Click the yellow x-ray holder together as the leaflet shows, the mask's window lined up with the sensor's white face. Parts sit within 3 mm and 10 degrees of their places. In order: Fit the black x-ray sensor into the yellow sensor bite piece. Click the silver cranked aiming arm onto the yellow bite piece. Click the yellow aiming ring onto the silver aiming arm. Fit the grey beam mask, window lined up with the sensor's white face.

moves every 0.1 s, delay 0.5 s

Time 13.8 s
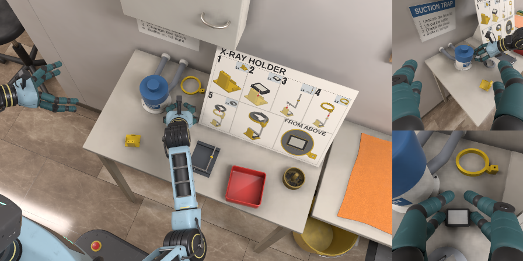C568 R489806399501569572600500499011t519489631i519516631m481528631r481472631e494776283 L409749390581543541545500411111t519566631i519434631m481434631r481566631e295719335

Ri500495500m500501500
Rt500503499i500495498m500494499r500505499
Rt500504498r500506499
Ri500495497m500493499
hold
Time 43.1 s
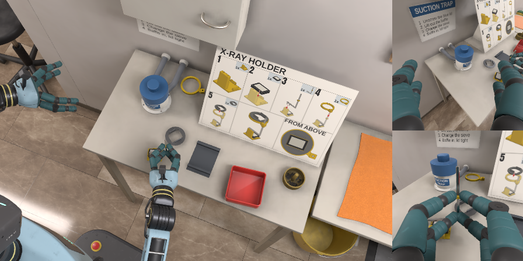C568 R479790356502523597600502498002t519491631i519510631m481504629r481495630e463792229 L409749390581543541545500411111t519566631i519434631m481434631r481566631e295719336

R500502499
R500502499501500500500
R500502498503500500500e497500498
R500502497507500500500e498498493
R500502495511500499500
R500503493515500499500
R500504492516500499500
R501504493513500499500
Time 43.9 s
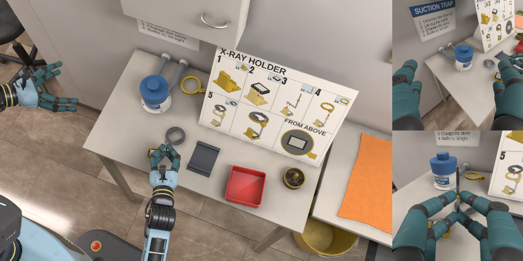C568 R479791356502524597600502498002t519491631i519510631m481504629r481495630e463792229 L409749390581543541545500411111t519566631i519434631m481434631r481566631e295719336

hold
hold
hold
hold
hold
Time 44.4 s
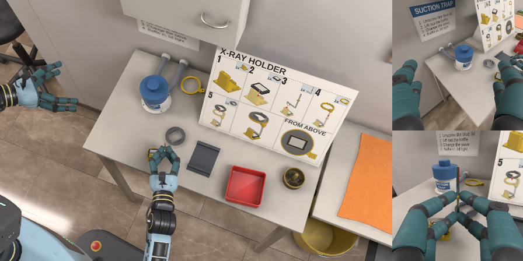C568 R478792355502508600600501498002t519491631i519510631m481504629r481495630e469789224 L409749390581543541545500411111t519566631i519434631m481434631r481566631e295719336

R500501499
R500503499
R500504499
hold
hold
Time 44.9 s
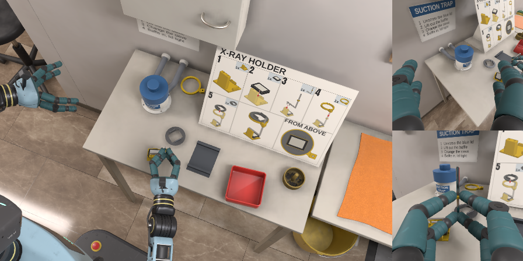C568 R479792354502503600600500498002t519491631i519510631m481504629r481495630e471789223 L409749390581543541545500411111t519566631i519434631m481434631r481566631e295719336

hold
R500499498
hold
Rt500514494i500475486m500481489r500522487
Rt500505498i500491496m500493496r500508496
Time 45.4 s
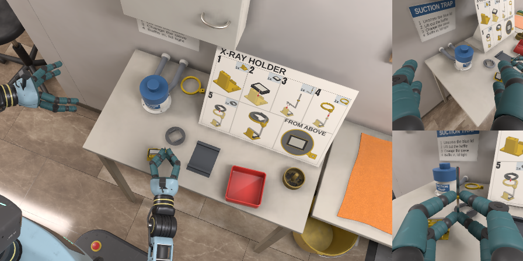C568 R479793354502503600600500498002t519491631i519510631m481504629r481495630e472789223 L409749390581543541545500411111t519566631i519434631m481434631r481566631e295719336

Rt500499500i500501500m500501500r500499500
Rt500497500i500503500m500503500r500497500
Rt500496500i500505500m500504500r500495500
Rt500494500i500506500m500507501r500493500
Rt500496500i500504500m500507501r500493500
Ri500501500m500506501
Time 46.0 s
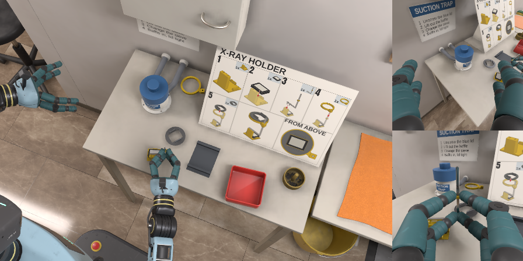C568 R479793354502503600600500498003t519491631i519510631m481505629r481494630e472789223 L409749390581543541545500411111t519566631i519434631m481434631r481566631e295719336

hold
hold
hold
Re495501501
Re489503501
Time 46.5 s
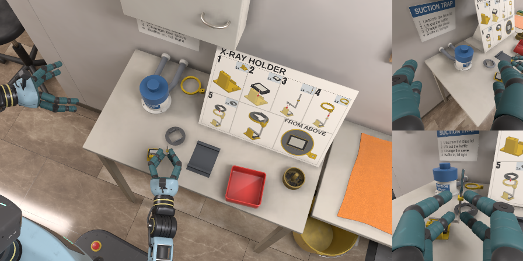C568 R479793354502503600600500498017t519484631i519517631m481512630r481487631e472789223 L409749390581543541545500411111t519566631i519434631m481434631r481566631e295719336

Re483504502
Re476504503
Re467504506
R499497499502499500500e478503504
R498497496504497500500e515497496
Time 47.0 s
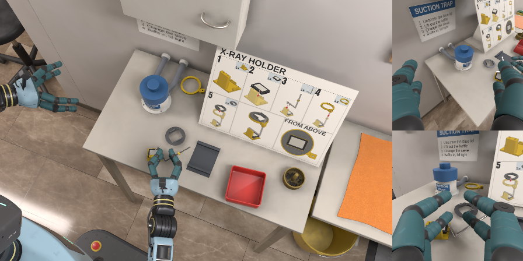C568 R479793354502503600600500498017t519484631i519517631m481515631r481484631e472789223 L409749390581543541545500411111t519566631i519434631m481434631r481566631e295719336

R497499493504496500500e566484489
R496502484503494501500e608465488
R495503477503494501500
R488501467499495502500
R479495464496496504500e526471476
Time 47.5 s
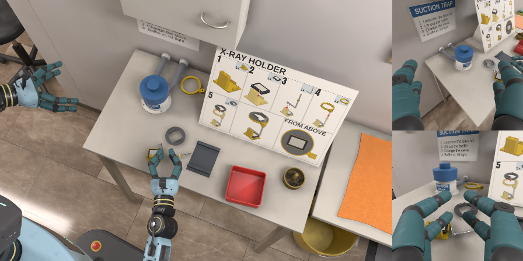C568 R478793354501503600600500499017t519484631i519517631m481515631r481484631e463790224 L409749390581543541546500411111t519566631i519434631m481434631r481566631e295719336

R471488473492499506500e537469495
R471488486488502507500e566461529
R482497499484505505500e579456557
R495506509482506501500e569457571
R503508517483506498500e552460574
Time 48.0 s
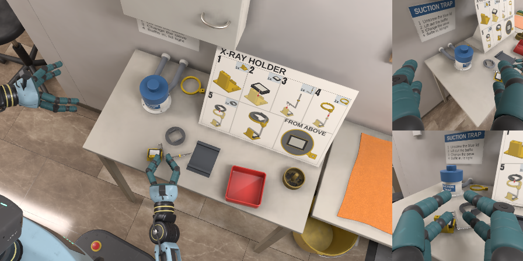C568 R476793349495499600600501505017t519484631i519517631m481515631r481484631e492780219 L409749390581543541545500411111t519566631i519434631m481434631r481566631e295719336

R504505522485505497500e538463574
R504502527487504495500e527463573
R504501529488502493500e519462569
R504501526489501493500e512464559
R504501519491501494500e507469545
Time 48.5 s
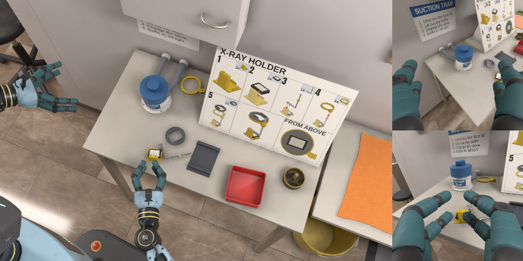C568 R466790344497512599599510502017t519484631i519516631m481515631r481484631e513767229 L409749390580543541546500411111t519566631i519434631m481434631r481566631e295719336

R502500510494501496500
R501499504
hold
hold
hold
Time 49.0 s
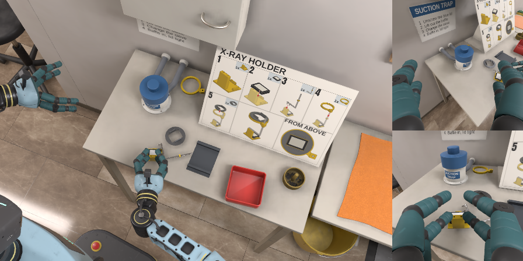C568 R468792354503529596600504496017t519484631i519516631m481515631r481484631e524753257 L409749390580543541546500411111t519566631i519434631m481434631r481566631e295719336

hold
hold
R501495500502498504500t500499500i500501500m500502500r500499500e503493498
R502492502503496509500e505487495
R505489506504493515500
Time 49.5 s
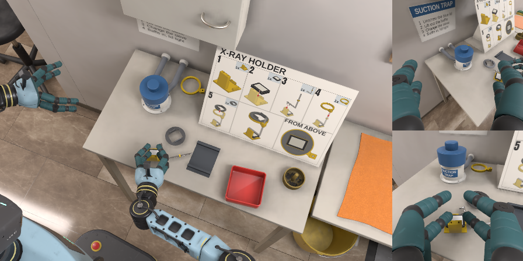C568 R468793357505534594600500495017t519484631i519516631m481515631r481484631e524748263 L409749390581543541545500411111t519566631i519434631m481434631r481566631e295719336

R507489510503491520500
R508490514501490522500
R509491515499488523500
R510492516496487522500
R511493516492486520500
R511494516488486518500
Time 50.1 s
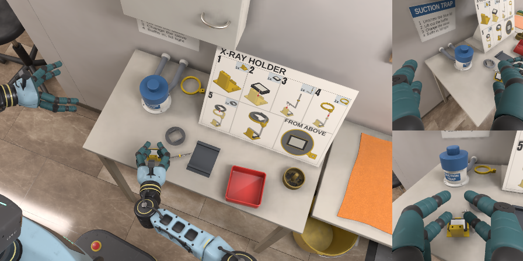C568 R469790358497531595599510499018t519483631i519517631m481517631r481483631e526745262 L409749390581543541545500411111t519566631i519434631m481434631r481566631e295719336

R510494516485487515500
R509494515482488512500
R508494513479490509500
R508494511476493505500
R510495510475496501500
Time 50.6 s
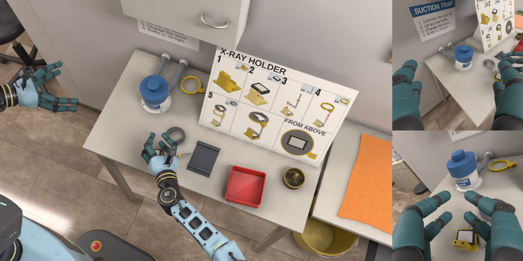C568 R472788365473531591591539514019t519483631i519517631m481517631r481483631e527742257 L409749390581543541545500411111t519566631i519434631m481434631r481566631e295719336

R511495508474500498500
R511496507474502495500
R510497505475505493500e464441537
R508498504476507491500e467457530
R507499502477510490500e471469524
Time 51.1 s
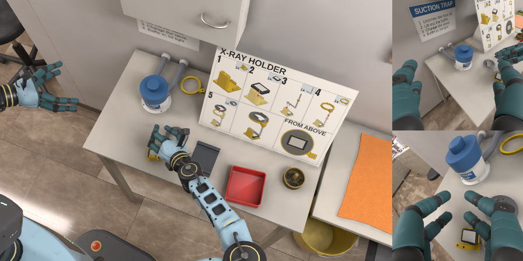C568 R474786370454550573581557513019t519483631i519517631m481517631r481483631e526721269 L409749390580543541546500411111t519566631i519434631m481434631r481566631e295719336

R507500501478512489500e472475523
R507501500480514488500e472479522
R506501500482516488500e472482521
R504501498483518488500e472485520
R503501497485519489500e473487519
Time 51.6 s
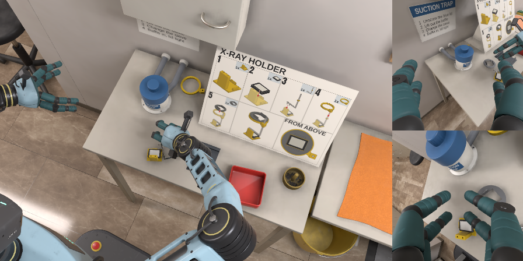C568 R477786372460572557585553493019t519483631i519517631m481517631r481483631e517701281 L409749390581543541546500411111t519566631i519434631m481434631r481566631e295719335

R503502495486520489500e474490518
R503503493487521490500e475493518
R503504492488522491500e477495516
R503505490489523492500e480498515
R503507488490523494500e484501514
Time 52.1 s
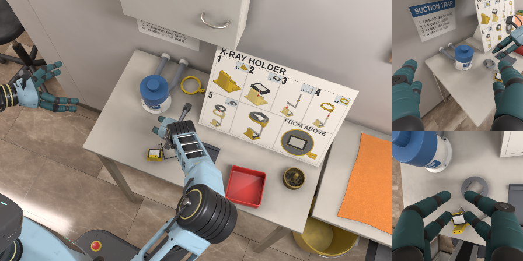C568 R480787372482590540587534464019t519483631i519517631m481517631r481483631e506693289 L409749390581543541546500411111t519566631i519434631m481434631r481566631e295719335

R503507487490524495500e491505511
R503508485491524497500e499511509
R503509484491524499500e507516506
R503511483491524501500e514521504
R503512483491524504500e519524502
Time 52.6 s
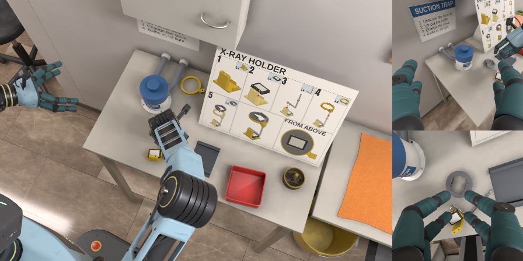C568 R482789369505597525573514433019t519483631i519517631m481517631r481483631e496690296 L409749390581543541546500411111t519566631i519434631m481434631r481566631e295719335

R503513484492523506500e522527500
R502514485493522508500e523528497
R502513489495519509500e522528495
R502512492496516509500e520526494
R502508495498510507500e514519496
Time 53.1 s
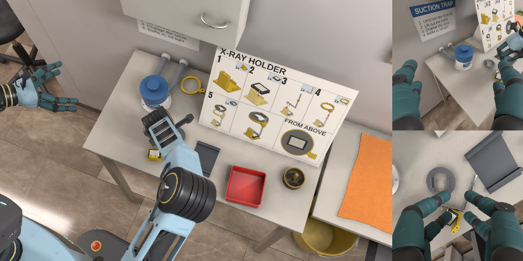C568 R483793364512599511551504414019t519483631i519517631m481517631r481483631e497693298 L409749390581543541545500411111t519566631i519434631m481434631r481566631e295719335

Re508511498
hold
hold
hold
R499507498e502508501
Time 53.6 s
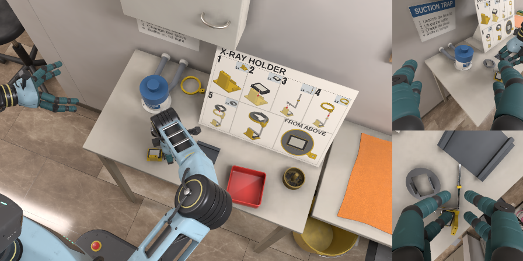C568 R484798359502600501525500403019t519483631i519517631m481517631r481483631e505703297 L409749390581543541545500411111t519566631i519434631m481434631r481566631e295719335

R499515498e504516502
R499521498e506523502
R500522498e507527502
R500520498
R500517498
R500514498
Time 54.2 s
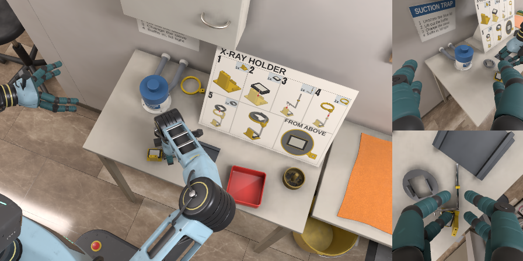C568 R484799359500600500523500403019t519483631i519517631m481517631r481483631e507706296 L409749390581543541545500411111t519566631i519434631m481434631r481566631e295719335

R500511498
hold
hold
hold
hold
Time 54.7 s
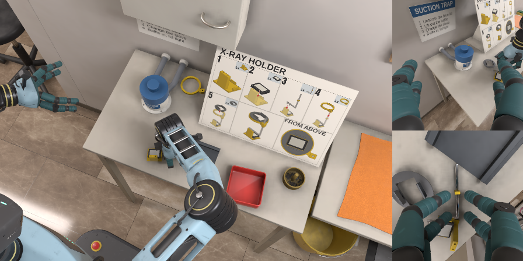C568 R483807359500600500523500403019t519483631i519517631m481517631r481483631e509714296 L409749390581543541545500411111t519566631i519434631m481434631r481566631e295719335

R501501499t500505500i500495500m500496500r500504500
R501500499
Rt500505500m500496500r500504500
Rt500505500i500495500m500496500r500504500
R500501499t500505500i500495500m500496500r500504500
R500502499t500505500i500495500m500496500r500504500
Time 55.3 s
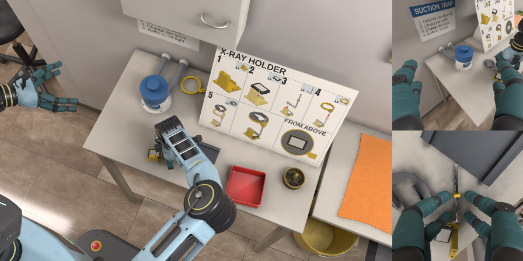C568 R483809358500600500523500403019t519483631i519517631m481517631r481483631e509716297 L409749390581542541545500411111t519566631i519434631m481434631r481566631e295719335

Rt500500499i500500499m500496500r500504500
Rt500499499i500500499m500496500r500504500
Rm500496500r500504500
Rt500502499i500497499m500499499r500502499
Rt500506498i500491497m500494497r500506497
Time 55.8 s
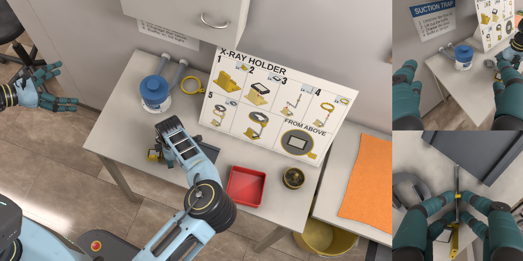C568 R483809359500600500523500403007t519489631i519512631m481512631r481489631e509716297 L409749390581543541545500411111t519566631i519434631m481434631r481566631e295719335

Rt500509497i500487495m500489495r500511495
Ri500486494m500488494r500512494
Rm500491496r500510495
Rm500493497
Ri500486494r500510495
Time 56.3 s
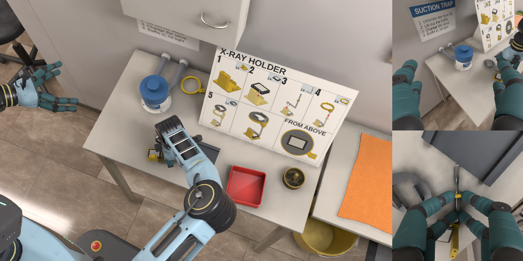C568 R483809359500600500523500403008t519489631i519513631m481509631r481492631e509716297 L409749390581543541545500411111t519566631i519434631m481434631r481566631e295719336

Rm500492496
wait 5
R501501498
R501499498
R501497498
R500495498
R500492499
R500489499
R500486499
R500484498
R500487498
